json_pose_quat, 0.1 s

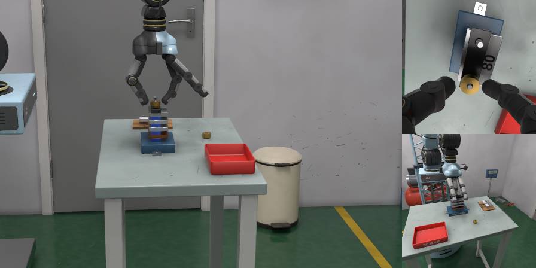R 494 71 146, 0 0 -100, 99 11 0, 34, tips 0 -30 176, 30 125 157, 0 27 178, -30 125 157. Camera 361 -1657 533, 14 95 -27, 99 -14 1
{"arm": {"position": [0.494, 0.071, 0.146], "rotation": [0.002, 0.665, 0.747, 0.000], "gripper": 0.034, "thumb": [0.000, -0.030, 0.176], "index": [0.030, 0.125, 0.157], "middle": [0.000, 0.027, 0.178], "ring": [-0.030, 0.125, 0.157]}}

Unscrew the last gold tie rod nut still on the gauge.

{"arm": {"rotation": [0.002, 0.797, 0.604, 0.000], "thumb": [0.000, -0.029, 0.176], "middle": [0.000, 0.028, 0.178], "ring": [-0.030, 0.124, 0.157]}}
